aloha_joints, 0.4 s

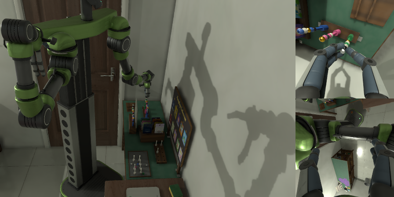R joints 58 78 109 4 108 -3, 188 -403 1703, -23 36 -90, 56 -71 -42, 126, tips 0 -75 146, 12 74 147, -12 74 147. L joints 93 20 58 -22 -61 -124, 43 715 887, 19 -16 -97, -75 61 -25, 3, tips 0 11 147, 12 -9 147, -12 -8 147. Torso joints 832. Base. Camera 1021 -940 2165, -42 71 -56, 83 55 9
[1.626, 0.342, 1.004, -0.378, -1.066, -2.168, 0.02, 0.000, 0.011, 0.147, 0.012, -0.009, 0.147, -0.012, -0.008, 0.147, 1.010, 1.356, 1.910, 0.067, 1.881, -0.060, 1.00, 0.000, -0.075, 0.146, 0.012, 0.074, 0.147, -0.012, 0.074, 0.147, 0.832, 0.000, 0.000, 0.000]

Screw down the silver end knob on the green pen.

[1.639, 0.331, 1.019, -0.139, -0.913, -2.823, 0.00, 0.000, 0.008, 0.145, 0.012, -0.008, 0.147, -0.012, -0.004, 0.145, 1.010, 1.356, 1.910, 0.067, 1.881, -0.060, 1.00, 0.000, -0.075, 0.146, 0.012, 0.074, 0.147, -0.012, 0.074, 0.147, 0.832, 0.000, 0.000, 0.000]
